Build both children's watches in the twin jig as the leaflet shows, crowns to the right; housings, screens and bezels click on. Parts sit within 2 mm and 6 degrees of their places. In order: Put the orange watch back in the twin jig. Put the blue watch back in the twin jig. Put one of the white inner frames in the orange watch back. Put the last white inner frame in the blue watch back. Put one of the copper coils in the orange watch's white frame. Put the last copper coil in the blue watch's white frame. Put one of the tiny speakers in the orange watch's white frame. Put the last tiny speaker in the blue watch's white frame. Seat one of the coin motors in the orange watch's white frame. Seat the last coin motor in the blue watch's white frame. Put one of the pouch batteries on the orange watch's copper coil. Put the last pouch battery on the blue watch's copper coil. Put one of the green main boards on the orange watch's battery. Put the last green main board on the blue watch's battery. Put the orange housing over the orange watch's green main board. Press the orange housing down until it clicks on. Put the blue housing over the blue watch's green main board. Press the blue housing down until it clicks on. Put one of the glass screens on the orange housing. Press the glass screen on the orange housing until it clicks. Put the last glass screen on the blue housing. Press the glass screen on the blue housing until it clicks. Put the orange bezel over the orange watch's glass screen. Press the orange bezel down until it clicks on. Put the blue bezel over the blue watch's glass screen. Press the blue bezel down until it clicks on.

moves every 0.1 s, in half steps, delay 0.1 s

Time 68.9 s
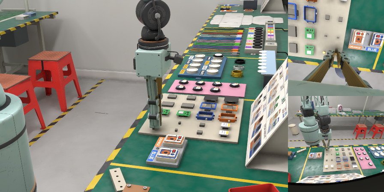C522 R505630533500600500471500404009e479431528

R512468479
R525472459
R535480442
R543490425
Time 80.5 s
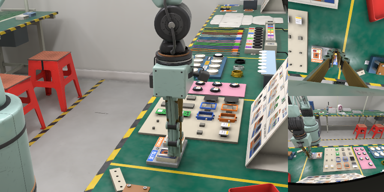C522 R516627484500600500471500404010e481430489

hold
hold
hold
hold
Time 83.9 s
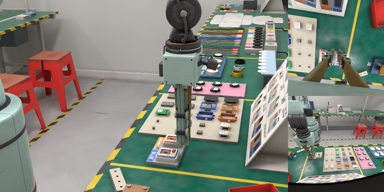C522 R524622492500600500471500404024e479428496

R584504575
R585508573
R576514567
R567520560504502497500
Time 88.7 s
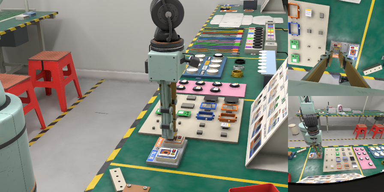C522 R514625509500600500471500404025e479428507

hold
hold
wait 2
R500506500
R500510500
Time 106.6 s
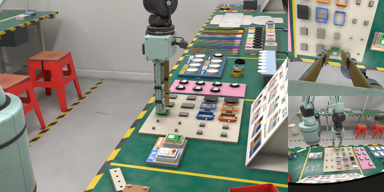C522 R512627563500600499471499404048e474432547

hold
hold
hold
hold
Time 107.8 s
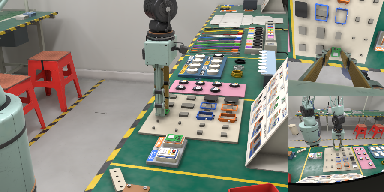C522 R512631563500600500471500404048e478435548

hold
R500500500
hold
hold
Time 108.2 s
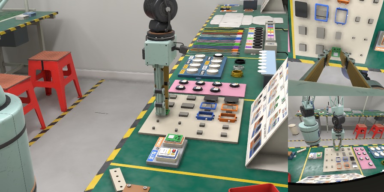C522 R512631563500600500471500404038e478435548

hold
R500490500500500500497
R501478498
R500466487
R499462470
R500466446
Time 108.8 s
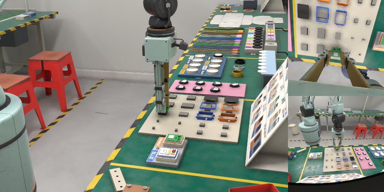C522 R512627562500600500471500404038e475432546

R500476427
R499490403
R498496390
R499500384
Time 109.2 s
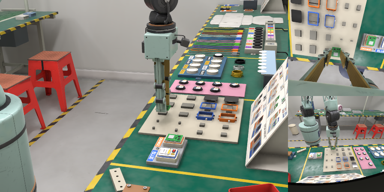C522 R512622548500600501471501404038e473427535

R499500384
R499502384
R497500383
R499502384
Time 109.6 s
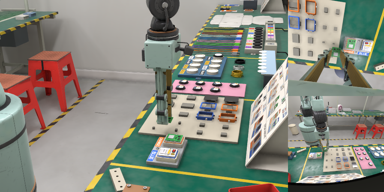C522 R511622524500600502471502404038e475425517

R498502386
R498504394
R499506408
R499512430
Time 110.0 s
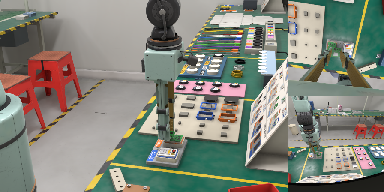C522 R511622500500600502471502404038e475425500

R501516449
R499512470
R501508485
R501504494
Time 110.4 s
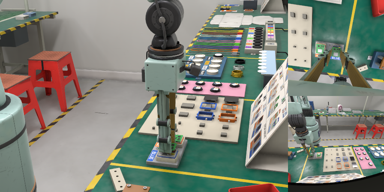C522 R511625489500600501471501404038e477427492

hold
hold
hold
hold
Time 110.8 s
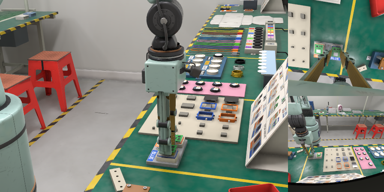C522 R511625488500600500471500404038e478428492

hold
hold
R500504500
R500510500
R500512500
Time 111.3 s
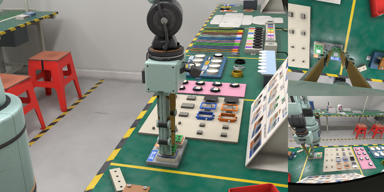C522 R511625488500600500471500404038e478428492

R500508500
R498504499
R500504500501500498507
hold
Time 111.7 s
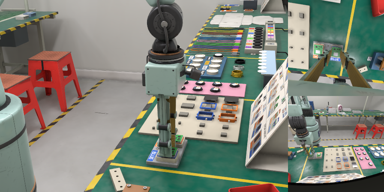C522 R511627488500600500471500404038e480429492

R500500500500500500500
hold
hold
hold
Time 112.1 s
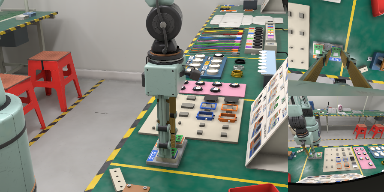C522 R511627488500600500471500404045e480429492

R500490500
R501478503
R506474510
R517480520500500500511
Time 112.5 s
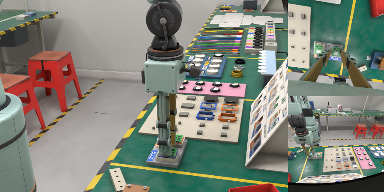C522 R511625488500600500471500404045e478428492

R532486536
R543490553
R554496567
R563500576
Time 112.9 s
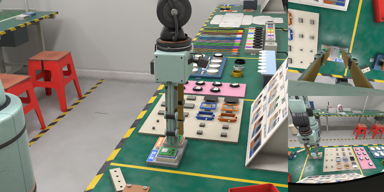C522 R519622497500600500471500404056e477426498

R566500579
R568500580
R567502582
R567502582
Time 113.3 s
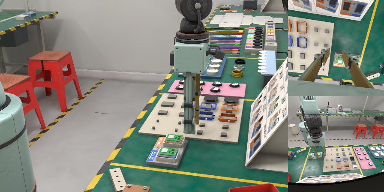C522 R532622513499600499471499404056e481430509

R567500582
R568502580
R568506580
R564510578
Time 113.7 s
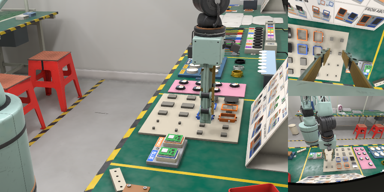C522 R546622530499600499471498404056e486435520

R560516572
R554520562
R541522547
R528518534
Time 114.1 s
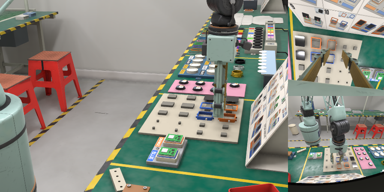C522 R558625544499600499471498404056e493443530

R517512520
R508506511
R503504504
hold
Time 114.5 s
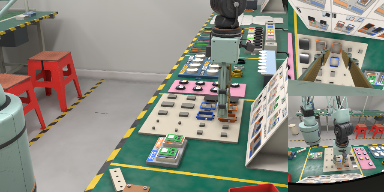C522 R562628548500600500471499404056e495447533

hold
hold
hold
R501510498
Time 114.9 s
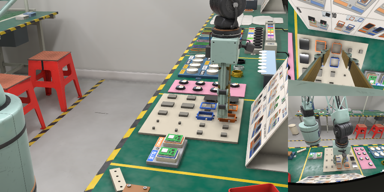C522 R561628548500600500471500404056e495446532

R501518498
R500520500
R500512500
R500506500
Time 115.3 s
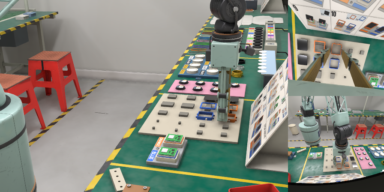C522 R561631548500600500471500404056e497448532

R500504500
hold
R500500500500500500485
R500500500
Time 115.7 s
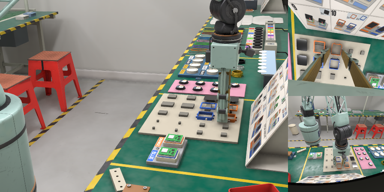C522 R562632548500600500471500404056e497449533

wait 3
R500500500500500500496
hold
hold
R500490500
R498478499
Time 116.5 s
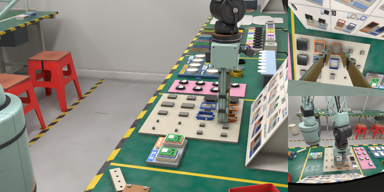C522 R562631548500600500471500404044e497449533

R488462492
R478458482
R460462467
R445472453
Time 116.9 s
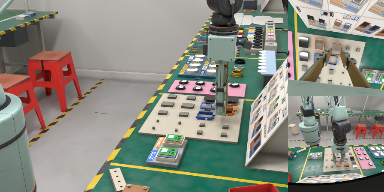C522 R558624546501600500471501404044e493444531

R430486439
R418494431
R414500426
R414500426
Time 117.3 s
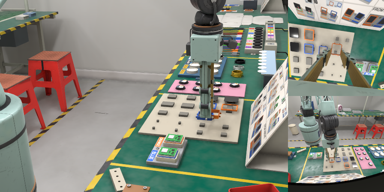C522 R543621533502600501471502404044e485435523

R413500428
R415502429
R421502434
R433506442
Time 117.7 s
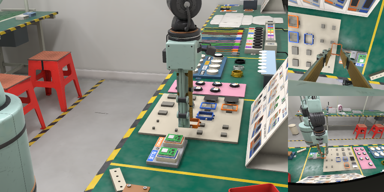C522 R525621518502600501471502404044e479428514

R450508457
R464512469
R478512482
R488508492
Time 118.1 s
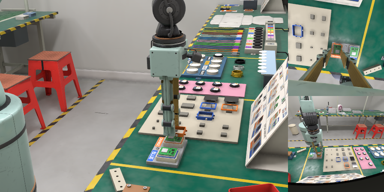C522 R515623509501600501471501404044e477426507

R495504497
hold
hold
hold
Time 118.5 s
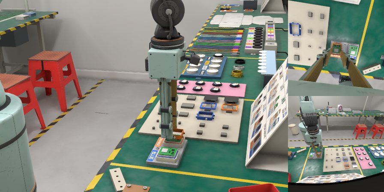C522 R514624509500600500471500404044e477427507

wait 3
R501508498
R501514498
R502516501
R500510500
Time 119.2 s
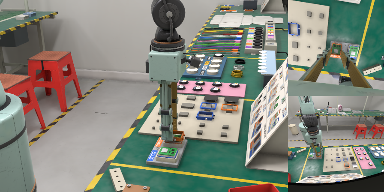C522 R514626508500600500471500404044e479428507

R500506500
R500504500500500500510
R500502500500500500507
hold
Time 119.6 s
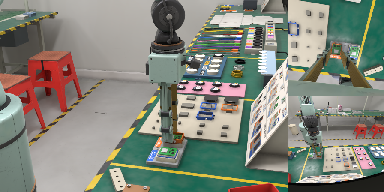C522 R514627509500600500471500404044e480429507

hold
hold
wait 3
R504490500
R510482498
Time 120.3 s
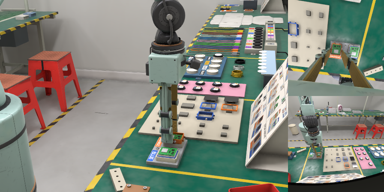C522 R514627508500600500471500404051e480429507

R513484495
R516492495
R513498495
hold
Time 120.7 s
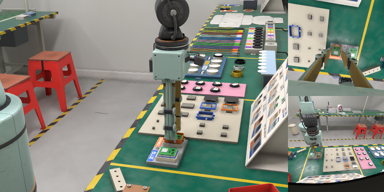C522 R517624508500600500471500404051e479428507

hold
R499500502500500500484
hold
R500500500
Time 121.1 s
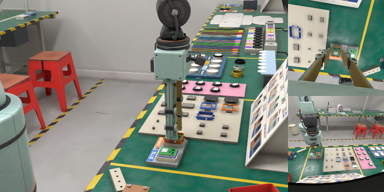C522 R517624508500600500471500404051e479428506

hold
hold
R500504500
R500508500
R500512500
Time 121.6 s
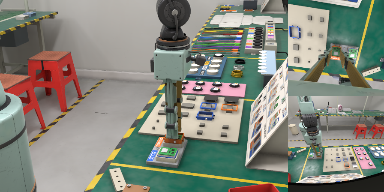C522 R517624507500600500471500404035e479428506

R500514500
R500516500
R500522500
hold
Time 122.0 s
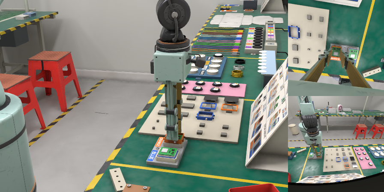C522 R517626507500600500471500404035e480429506

hold
R500520500500500500497
R500520500500500500509
hold
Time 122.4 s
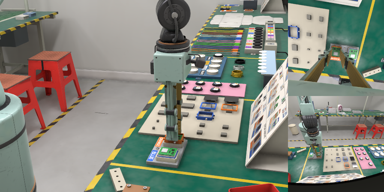C522 R517626507500600500471500404036e480429506

hold
hold
hold
hold
R500502500
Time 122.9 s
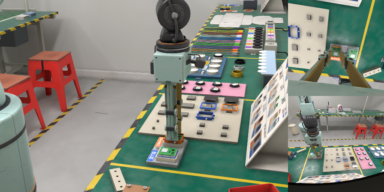C522 R517626507500600500471500404035e480429506

R501486503500500500520
R506478510
R512480521
R522490537
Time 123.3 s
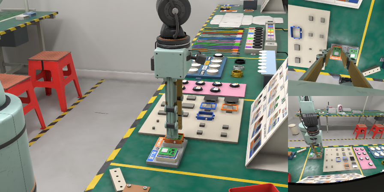C522 R518623509500600500471500404053e478428507

R531494555
R543496570
R548500579
R548502584
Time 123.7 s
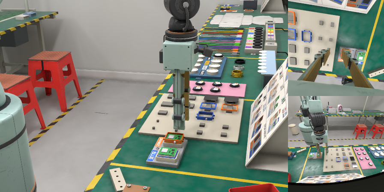C522 R525622521500600499471499404056e479428515

R549504586
R549506586
R550510585
R545516576
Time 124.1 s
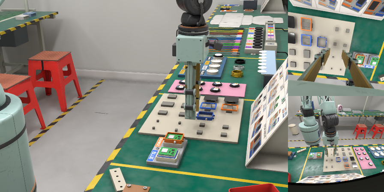C522 R535623539499600499471498404056e482433526

R539520566
R529520550
R520518537
R512512521
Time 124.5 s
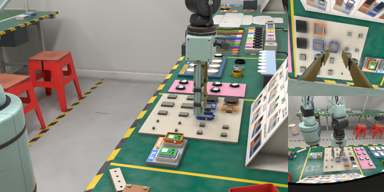C522 R543626551499600499471498404056e487439535

R506508510
R503502504
hold
hold
